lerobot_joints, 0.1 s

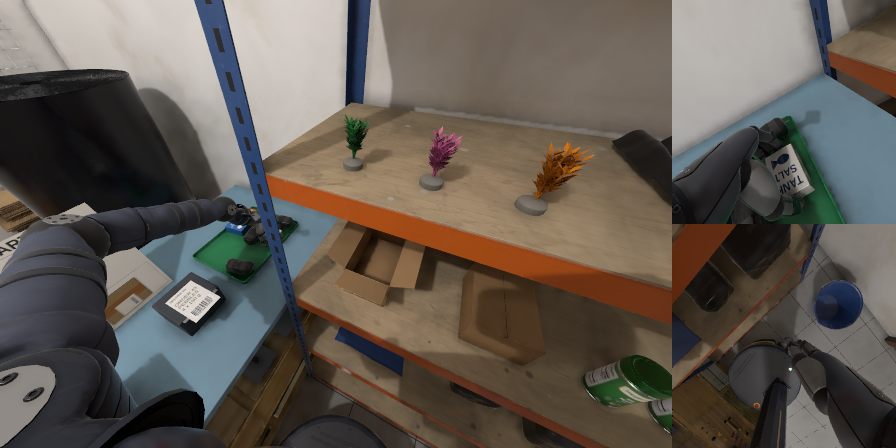R joints 55 124 -124 124 117 -31 52, 91 -381 811, 3 88 -47, 6 -47 -88, 30, tips 56 104 74, 27 144 97, 4 153 102, -18 145 97, -40 122 85. L joints 73 62 -100 71 104 -27 -3, 609 421 804, -2 -17 -99, -99 11 0, 60, tips 16 -8 124, 21 -83 125, 4 -83 125, -13 -82 122, -28 -79 109. Torso joints 683. Base. Head 17 43. Camera 129 25 1400, 70 22 -68, 30 -96 0
{"right_j1.pos": 55.3, "right_j2.pos": 123.9, "right_j3.pos": -123.8, "right_j4.pos": 123.6, "right_j5.pos": 116.7, "right_j6.pos": -30.8, "right_j7.pos": 51.5, "right_grip.pos": 31, "right_thumb_x.pos": 55.7, "right_thumb_y.pos": 103.7, "right_thumb_z.pos": 74.2, "right_index_x.pos": 26.9, "right_index_y.pos": 143.5, "right_index_z.pos": 96.6, "right_middle_x.pos": 4.1, "right_middle_y.pos": 153.4, "right_middle_z.pos": 101.9, "right_ring_x.pos": -17.9, "right_ring_y.pos": 144.6, "right_ring_z.pos": 97.5, "right_little_x.pos": -40.0, "right_little_y.pos": 122.4, "right_little_z.pos": 84.9, "left_j1.pos": 73.3, "left_j2.pos": 62.2, "left_j3.pos": -100.2, "left_j4.pos": 71.3, "left_j5.pos": 103.6, "left_j6.pos": -26.9, "left_j7.pos": -3.3, "left_grip.pos": 62, "left_thumb_x.pos": 15.5, "left_thumb_y.pos": -8.0, "left_thumb_z.pos": 124.4, "left_index_x.pos": 21.2, "left_index_y.pos": -82.6, "left_index_z.pos": 125.2, "left_middle_x.pos": 3.7, "left_middle_y.pos": -82.7, "left_middle_z.pos": 125.3, "left_ring_x.pos": -12.6, "left_ring_y.pos": -81.8, "left_ring_z.pos": 121.7, "left_little_x.pos": -27.6, "left_little_y.pos": -78.9, "left_little_z.pos": 109.4, "t1.pos": 682.8, "forward.pos": 0.0, "left.pos": 0.0, "turn_left.pos": 0.0, "pan.pos": 17.2, "tilt.pos": 42.9}

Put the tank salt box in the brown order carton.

{"right_j1.pos": 55.4, "right_j2.pos": 123.9, "right_j3.pos": -123.8, "right_j4.pos": 123.6, "right_j5.pos": 116.7, "right_j6.pos": -30.8, "right_j7.pos": 51.4, "right_grip.pos": 31, "right_thumb_x.pos": 55.6, "right_thumb_y.pos": 103.8, "right_thumb_z.pos": 74.7, "right_index_x.pos": 26.9, "right_index_y.pos": 143.6, "right_index_z.pos": 96.5, "right_middle_x.pos": 4.1, "right_middle_y.pos": 153.0, "right_middle_z.pos": 102.3, "right_ring_x.pos": -17.9, "right_ring_y.pos": 144.6, "right_ring_z.pos": 97.5, "right_little_x.pos": -39.7, "right_little_y.pos": 122.4, "right_little_z.pos": 85.3, "left_j1.pos": 75.0, "left_j2.pos": 62.4, "left_j3.pos": -101.9, "left_j4.pos": 72.1, "left_j5.pos": 103.6, "left_j6.pos": -26.8, "left_j7.pos": -2.5, "left_grip.pos": 47, "left_thumb_x.pos": 15.5, "left_thumb_y.pos": -31.9, "left_thumb_z.pos": 122.3, "left_index_x.pos": 21.0, "left_index_y.pos": -70.0, "left_index_z.pos": 124.2, "left_middle_x.pos": 3.8, "left_middle_y.pos": -75.1, "left_middle_z.pos": 124.2, "left_ring_x.pos": -12.5, "left_ring_y.pos": -77.9, "left_ring_z.pos": 121.2, "left_little_x.pos": -27.5, "left_little_y.pos": -78.7, "left_little_z.pos": 109.4, "t1.pos": 682.9, "forward.pos": 0.0, "left.pos": 0.0, "turn_left.pos": 0.0, "pan.pos": 17.1, "tilt.pos": 42.9}
